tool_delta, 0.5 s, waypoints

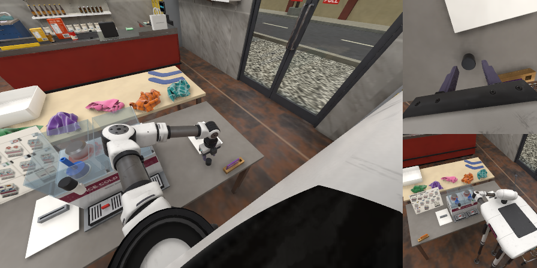R 45 672 427, 0 100 0, 86 0 51, 54. Base. Camera 742, 0 74 67, 100 0 0

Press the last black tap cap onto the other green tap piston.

R495494541 B500500500
